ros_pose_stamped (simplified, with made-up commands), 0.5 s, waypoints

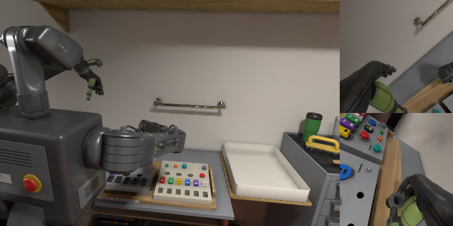R 569 -3 78, 0 -1 -100, 24 97 -1, 18, tips 18 23 107, 17 69 108, 6 45 63, -10 42 56, -22 42 51. L 529 150 426, 0 0 -100, -100 0 0, 96, tips 15 12 123, 21 -106 124, 4 -106 125, -13 -107 122, -28 -104 102. Base. Camera -393 -434 681, 93 20 -31, 22 -98 3
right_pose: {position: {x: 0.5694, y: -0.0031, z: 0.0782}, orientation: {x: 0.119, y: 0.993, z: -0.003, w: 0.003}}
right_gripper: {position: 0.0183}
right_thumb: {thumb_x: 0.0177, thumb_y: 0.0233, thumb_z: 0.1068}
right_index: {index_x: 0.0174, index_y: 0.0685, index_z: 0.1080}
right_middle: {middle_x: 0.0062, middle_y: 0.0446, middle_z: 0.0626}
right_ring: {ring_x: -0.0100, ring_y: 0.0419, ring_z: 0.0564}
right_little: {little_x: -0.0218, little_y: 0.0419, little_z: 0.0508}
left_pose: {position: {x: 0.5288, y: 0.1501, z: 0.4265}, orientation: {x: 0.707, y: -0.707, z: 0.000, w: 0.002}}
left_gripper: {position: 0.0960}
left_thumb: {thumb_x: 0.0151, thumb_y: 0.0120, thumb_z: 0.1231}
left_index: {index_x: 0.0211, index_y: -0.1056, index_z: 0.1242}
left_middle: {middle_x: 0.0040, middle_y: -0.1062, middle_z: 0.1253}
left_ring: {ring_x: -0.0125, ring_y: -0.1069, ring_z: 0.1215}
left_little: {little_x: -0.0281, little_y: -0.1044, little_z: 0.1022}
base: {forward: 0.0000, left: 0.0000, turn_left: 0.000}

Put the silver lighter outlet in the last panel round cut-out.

right_pose: {position: {x: 0.4745, y: -0.0890, z: 0.0993}, orientation: {x: 0.119, y: 0.993, z: -0.003, w: 0.001}}
right_gripper: {position: 0.0030}
right_thumb: {thumb_x: 0.0167, thumb_y: 0.0293, thumb_z: 0.1048}
right_index: {index_x: 0.0186, index_y: 0.0603, index_z: 0.1052}
right_middle: {middle_x: 0.0062, middle_y: 0.0447, middle_z: 0.0626}
right_ring: {ring_x: -0.0100, ring_y: 0.0428, ring_z: 0.0555}
right_little: {little_x: -0.0214, little_y: 0.0419, little_z: 0.0506}
left_pose: {position: {x: 0.5280, y: 0.1485, z: 0.4272}, orientation: {x: 0.707, y: -0.707, z: -0.001, w: 0.001}}
